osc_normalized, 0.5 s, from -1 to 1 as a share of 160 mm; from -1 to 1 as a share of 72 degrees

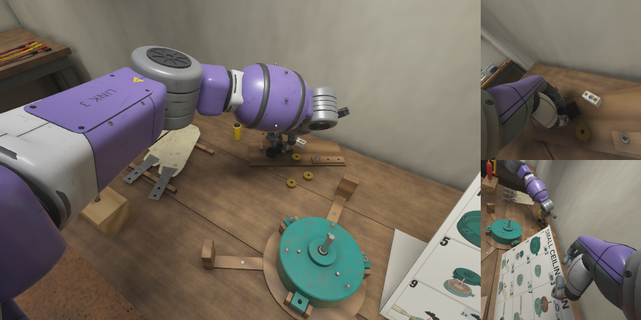R 463 -332 322, 0 0 -100, 61 79 0, 16, tips 17 25 106, 17 69 108, 6 43 74, -10 40 66. L 633 202 30, 0 0 -100, -48 -87 0, 14, tips 16 -33 124, 23 -62 125, 6 -63 125, -10 -40 62. Base. Head 32 47. Camera 161 43 490, 58 36 -73, 53 -85 0

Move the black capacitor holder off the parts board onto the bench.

[0.000, 0.000, 0.000, 0.000, 0.000, 0.000, 0.67, 0.000, 0.000, 0.000, 0.000, 0.000, 0.000, 0.000, 0.000, 0.000, 0.000, 0.000, 0.000, -0.015, 0.006, 0.070, -0.003, -0.002, 0.003, 1.00, -0.005, 0.024, 0.006, 0.000, 0.000, 0.000, 0.001, 0.000, 0.006, 0.000, -0.007, -0.024, 0.000, 0.000, 0.000, 0.000, 0.000]
